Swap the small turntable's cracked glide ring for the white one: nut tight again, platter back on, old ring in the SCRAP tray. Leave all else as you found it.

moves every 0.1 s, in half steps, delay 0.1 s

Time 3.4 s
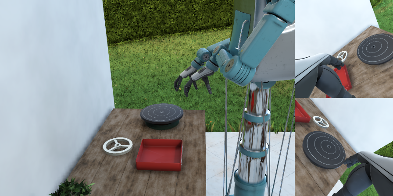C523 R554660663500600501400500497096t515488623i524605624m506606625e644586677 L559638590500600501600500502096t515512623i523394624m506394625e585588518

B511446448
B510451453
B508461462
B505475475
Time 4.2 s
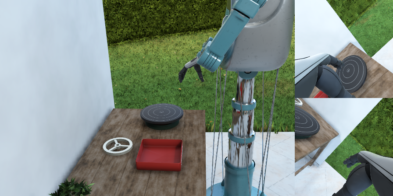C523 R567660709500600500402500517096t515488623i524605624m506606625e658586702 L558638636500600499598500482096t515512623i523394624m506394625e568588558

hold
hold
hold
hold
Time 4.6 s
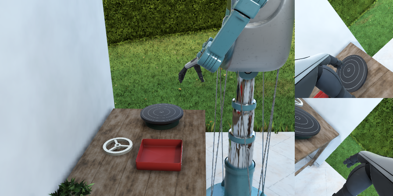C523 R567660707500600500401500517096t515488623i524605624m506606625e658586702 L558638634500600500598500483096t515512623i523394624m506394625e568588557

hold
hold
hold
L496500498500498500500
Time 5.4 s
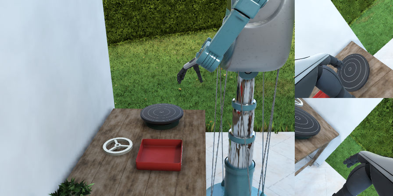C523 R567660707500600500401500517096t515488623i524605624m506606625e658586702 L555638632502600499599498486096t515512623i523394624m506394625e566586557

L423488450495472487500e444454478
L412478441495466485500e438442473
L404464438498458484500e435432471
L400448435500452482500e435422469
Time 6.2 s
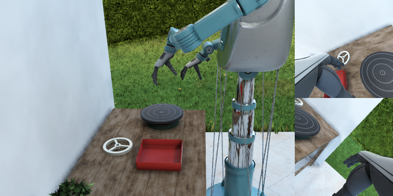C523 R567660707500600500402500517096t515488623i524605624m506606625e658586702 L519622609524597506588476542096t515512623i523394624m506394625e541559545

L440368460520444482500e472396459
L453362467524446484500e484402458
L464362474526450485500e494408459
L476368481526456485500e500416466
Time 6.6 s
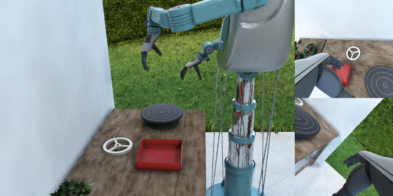C523 R567660707500600500402500517096t515488623i524605624m506606625e658586702 L505594601528591531559458569096t515512623i523394624m506394625e535537536

L485376486526464485500e503426470
L493390491523472488500e509440471
L499410494519478490500e511452475
L502432496515484491500e508464485
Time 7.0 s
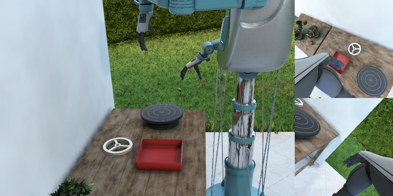C523 R567660707500600500402500517096t515488623i524605624m506606625e658586702 L501567598524580555534440573096t515512623i523394624m506394625e536522529

L502458496511490495500e505476490
L500478498e502488496
hold
hold
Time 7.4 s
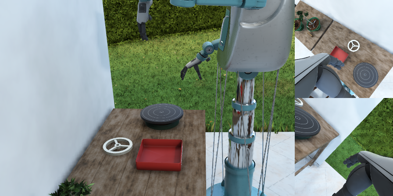C523 R567660707500600500401500517096t515488623i524605624m506606625e658586702 L501557598522574563525433570096t515512623i523394624m506394625e537516526

hold
R498500500
R488496499502498504500
R472488495503494508500
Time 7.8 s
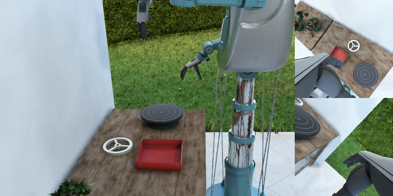C523 R566660707500600500401500517096t515488623i524605624m506606625e658586702 L501557598523574563526433570096t515512623i523394624m506394625e537516526

R455478491507490513500
R437466487510486519500e473504507
R419456482511482525500e467506511
R406444478515478532500e459508512
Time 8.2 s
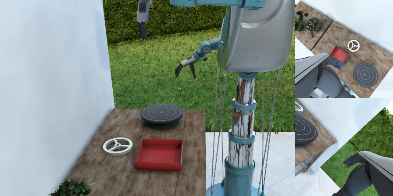C523 R555654705488599505401488509096t515488623i524605624m506606625e654587703 L501556598523574563526433570096t515512623i523394624m506394625e537516526

R394430471518474538500e453510511
R385412462520470542500e444506512
R382396452523468547500e438504514
R381380443527464551500e432502517
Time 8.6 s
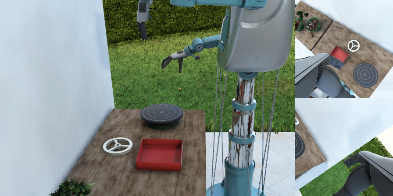C523 R534641700464592513407465489096t515488623i524605624m506606625e644589705 L501557598523574563526433570096t515512623i523394624m506394625e537516526

R386364432528460557500e426498518
R396350421532458562500e422492520
R411340408536456564500
R430334396539454566500
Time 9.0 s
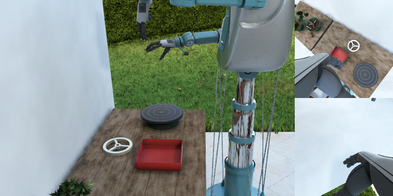C523 R506607684422562514440436451096t515488623i524605624m506606625e629589709 L501557598523575563526433570096t515512623i523394624m506394625e537516526

R451332388541450569500
R476336383545448571500
R500346379549448571500
R523364378551448572500e420448520
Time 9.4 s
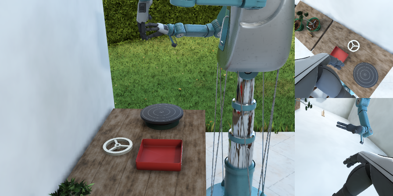C523 R496570659401514494497443418096t515488623i524605624m506606625e611583714 L501557598523575563526433570096t515512623i523394624m506394625e537516526

R542386382553446570500e424442516
R558412391557446568500e428434519
R566438406559446566500
R570466425562448563500
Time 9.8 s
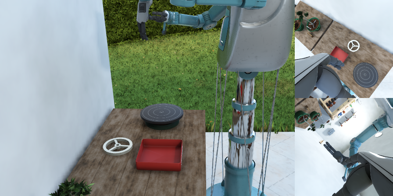C523 R506546634414476455548491413096t515488623i524605624m506606625e594570718 L501557598523574563526433570096t515512623i523394624m506394625e537516526

R570488445564450559500
R564508464567452555500e456412518
R556522486567456551500e462408516
R543532509567460547500e472412515
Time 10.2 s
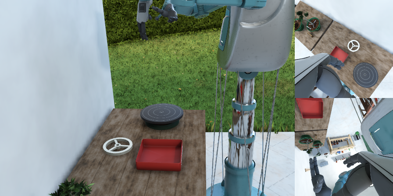C523 R520544622444475421566545439096t515488623i524605624m506606625e583554722 L501557598523574563526433570096t515512623i523394624m506394625e537516526

R531538529568464543500e479416512
R519536546567468537500e487420511
R510532561565472533500e493422509
R503526571561478528500e495426506
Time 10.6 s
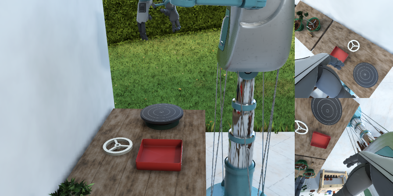C523 R528553627471506404555583489096t515488623i524605624m506606625e579536725 L501557598523574563526433570096t515512623i523394624m506394625e537516526

R498518576560482524500e501430506
R494510580556486520500e506436505
R492502582550490517500e510442505
R492498578545492515500e510452503
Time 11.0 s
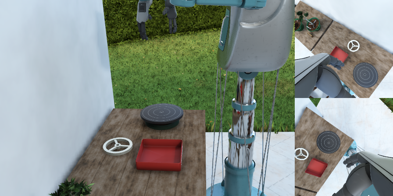C523 R529559643480543412537586534096t515488623i524605624m506606625e580521727 L501556598523574563526433570096t515512623i523394624m506394625e537516526

R491492569541494512500e508458501
R492488561535496510500e508466501
R494488554529498507500e508472501
R495490544524500504500e508476501
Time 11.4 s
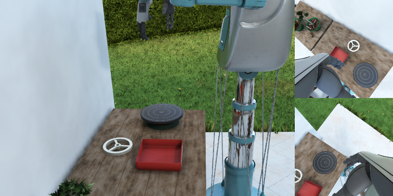C523 R527558659479566427527575560096t515488623i524605624m506606625e582512727 L501556598523574563526433570096t515512623i523394624m506394625e537516526

R497492532516500504500e508478501
R498494520510500503500e504488500
hold
R500500502502500500500
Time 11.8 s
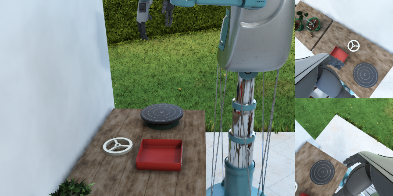C523 R526556667477574437525567570096t515488623i524605624m506606625e584508728 L501556598523574563526433570096t515512623i523394624m506394625e537516526

hold
hold
R500500498i500498501 Li500502501
R499498494t500505501i500491501m500494500 L502498504t500495501i500509501m500506500
R497498490t500511501i500486501m500488500 L503498508t500489501i500514501m500512500
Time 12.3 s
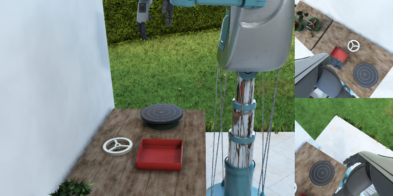C523 R526557667477574437525567570096t515488623i524604625m506606625e584508728 L501557598523574563526433570096t515512623i523396625m506394625e537516526

R497498488t500512501i500488500m500488500 L505498513t500488501i501512500m500512500
R497498490t500513500i500490500m500488500 L505498511t500487500i501510500m500512500
R499498494t500512500i500489500m500488500 L503498506t500488500i500511500m500512500
Rt500512500i500489500m500488500 Lt500488500i500512500m500512500
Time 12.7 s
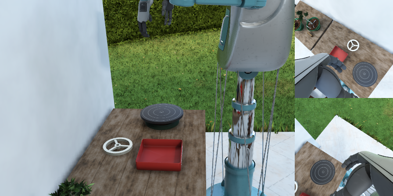C523 R526556665477574437525567570072t515503624i524588626m506591625e582508726 L502556600523574563526433570071t515497624i524412626m506409625e537515527

Rt500512500i500489500m500488500 Lt500488500i500511500m500512500
Rt500511500i500495500m500490500 Lt500489500i500505500m500510500
Rt500503500i500495500m500495500 Lt500497500i500504500m500505500
Rt500502500m500497500 Lt500498500m500503500
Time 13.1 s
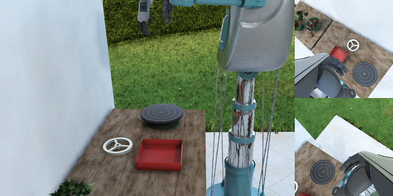C523 R526556665477574437525567570045t515517624i524577626m506577625e582508726 L502556600523574563526433570045t515483624i524423626m506424625e537515527

Rt500502499i500497499m500498499 Lt500498500i500503500m500502500
R500506500t501515497i499492498m500492498e496516500 L500506500t501485497i499508498m500508498e498520502
R500520500t500501500i500499500m500499500e492550501 L500520500t500498500i500501500m500501500e495554506
R498538500t500509499i500496500m500495499e490578501 L500538500i500498500e493580509
R498550500t499494501i500504501m500503501e490588501 L498550502e493590511
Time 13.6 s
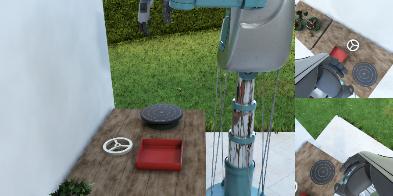C523 R526557665477574437525567570032t516524623i523570624m506571624e581512726 L503557600523574563526433570032t516476623i523430625m506429624e536520528

R498552500e490588499 L498552502e495590512
R500548500e490584499 L500548500e495584512
R502538500e490574497 L502540500e497578514
R500524500e492556495 L502524500e496560516
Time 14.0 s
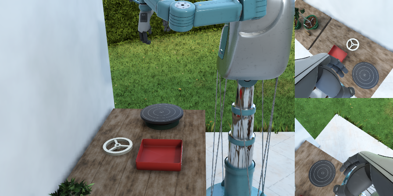C523 R525569665477574437525567570039t515520624i523574625m506574625e579531726 L502569600523574563526433570039t515480624i524426625m506426625e535539530

R500508500e494530495 Le497534514
L500500500
hold
hold
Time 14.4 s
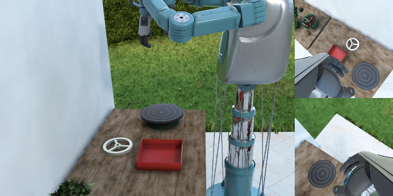C523 R526571665477574437525567570040t515519624i523574625m506574625e578538726 L502571600523574563526433570039t515480624i524426625m506426625e535548533

hold
R500504500 L500502500
R500508500 L500506500
R500512500e498520498 L500514500e500520504
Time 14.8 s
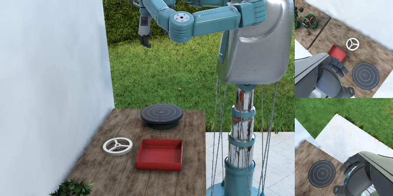C523 R526572665477574437525567570040t515519624i523574625m506574625e578538726 L502571600523574563526433570039t515480624i524426625m506426625e535547533

R500520500e496530498 L500520500e497532506
R500528500e496534498 L500528500e498538504
R498532500e496538500 L498532500e498540504
R500536500e496542500 L500538500e498544504
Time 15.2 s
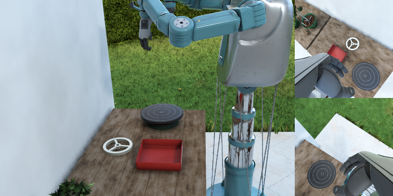C523 R526575665477574437525567570040t515519624i523574625m506574625e578544726 L502575600523574563526433570039t515480624i524426625m506426625e534553533

R500546500e496548500 L500546500e498548502
R500550500e498550502 L500550500e498548498
R500550500e498550502 L500550500e498546498
R500544500e496546502 L500544500500498498500e498542498
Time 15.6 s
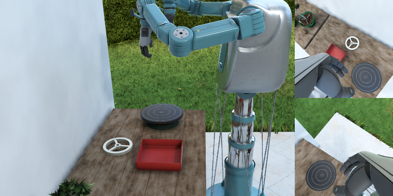C523 R526585665477574437525567570040t515519624i523574625m506574625e577554726 L502585600523574563526433570039t515480624i524426625m506426625e534563533

R500540500e496542500 L500538500e496538500
R500540500e496542502 L500540500500500500500e496538498
R500540500e496542502 L500540500e496540498
R500538500e494542501 L500538500e496540500
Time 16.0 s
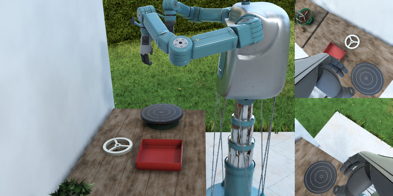C523 R526594665477574437525567570040t515519624i523574625m506574625e576563726 L502594600523574563525433570039t515480624i524426625m506426625e533572533

R500540500e494542501 L498540500e496540500
R500540500500500498500e494542501 L498540500e494540497
R500542500e494546501 L500542500e494542497
R498542500e494546501 L500542500e494544499
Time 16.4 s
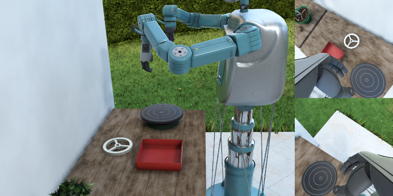C523 R526603665477574437525567570040t515519624i523574625m506574625e576572727 L502603600523574563525433570039t515480624i524426625m506426625e532581532

R498540500e496546502 L500540500e494542499
R500538500e496542504 L500540500e494540497
R500540500e496544504 L500540500e494540497
R500540500e496544504 L500540500e494540497
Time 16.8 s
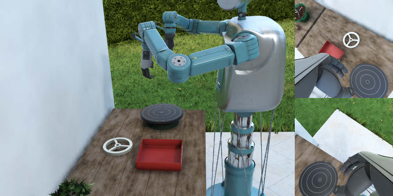C523 R525611665478574437526567570040t515519624i523574625m506574625e574582727 L502611600523574563525433570039t515480624i524426625m506426625e531589532

R500538500e494542503 L500536500e492538497
R500542500e494544503 L500542500e492542497
R500542500e494546503 L500544500e492544497
R498542500e494546503 L498542500e492542497
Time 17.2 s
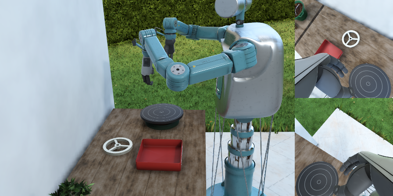C523 R525619665478574437525567570040t515519624i523574625m506574625e573591727 L502619600523574563525433570039t515480624i524426625m506426625e530598531

R500540500e494546503 L500540500e492540497
R500540502e494544503 L500540500e492540497
R500542502e493544505 L500540500e492540497
R500540500e492544503 L500540500e490542497
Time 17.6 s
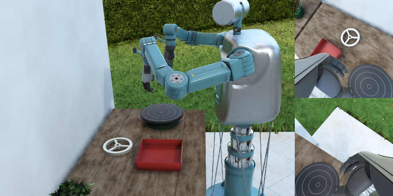C523 R525629665478574437526567570040t515519624i523574625m506574625e572601728 L502629600523574563525433570039t515480624i524426625m506426625e528607531

R500542498e492546503 L500544500500500498500e490544497
R498542500e492546503 L500542500e490542497
R498540500e492544503 L500540500e490540497
R500538500e492544503 L500538500e490540497
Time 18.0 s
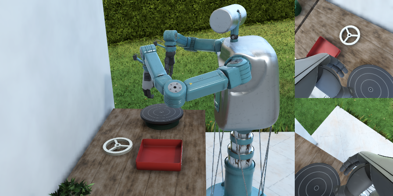C523 R525638665478575437526567570040t515519624i523574625m506574625e570610729 L502638600523574563524433570039t515480624i524426625m506426625e526616530

R500538500e490542503 L498538500e490540497
R500540500e489544505 L500540500e488540497
R500544500e489548505 L500544500e488546497
R500544500e489550505 L500544500e488546497
